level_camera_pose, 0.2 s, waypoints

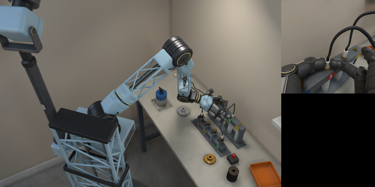R 441 1351 1221, 93 30 -21, -21 -2 -98, 5, tips 0 -17 157, 30 95 176, 0 12 159, -30 98 175. Base. Camera 1523, -5 70 72, 100 7 0
R610838555593530479479498402005t500500500i500500500m500500500r500500500 B500500500

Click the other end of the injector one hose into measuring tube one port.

R610838555593529479478498402000t500501498i500517491m500495495r500514491
